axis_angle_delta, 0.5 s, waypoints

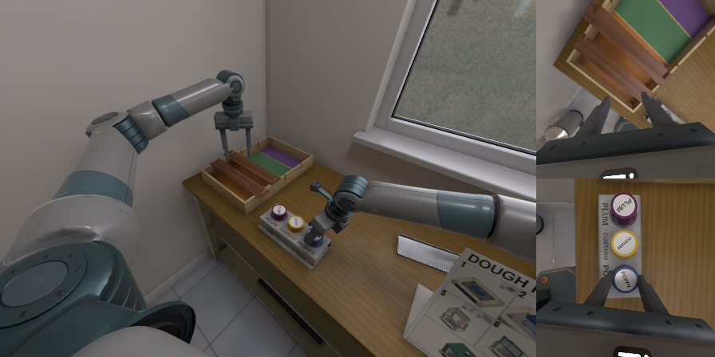R 552 157 68, 8 26 -96, 95 -31 0, 56. L 617 533 218, 0 0 -100, 63 -77 0, 72. Base. Camera 126 52 655, 63 44 -64, 57 -82 0

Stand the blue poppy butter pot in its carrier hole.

right position: 0.0 0.0 3.0; rotation: -0.38 -0.41 0.83 0.3; gripper: 7.2
left position: 0.0 0.0 0.0
base: -0.1 0.0 0.0
